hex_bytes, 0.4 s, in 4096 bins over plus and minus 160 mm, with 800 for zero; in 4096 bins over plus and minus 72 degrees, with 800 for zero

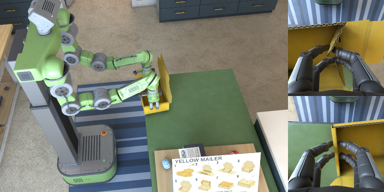R -13 1479 1113, 1 100 0, -13 0 99, 10, tips 18 -12 145, 18 14 144, -18 16 144, -18 -10 146. L -45 1510 1332, 3 100 1, -9 0 100, 0, tips 16 -9 139, 18 -22 144, -18 -6 140, -18 9 140. Base. Camera 2350, -4 78 63, 100 5 0

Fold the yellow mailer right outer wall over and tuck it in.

76982D67780380378FE268007CE8048008107FF8008108008007CB7FF8038328207FE7E5802FFF800800800800800800800800800800800800800800800
